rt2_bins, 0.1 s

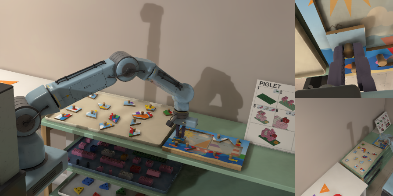R 571 -432 49, 0 -1 -100, 0 -100 1, 13. Base. Camera -911 -811 859, 86 31 -39, 37 -93 7

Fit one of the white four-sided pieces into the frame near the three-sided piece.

0 128 128 126 128 128 128 219 128 128 128
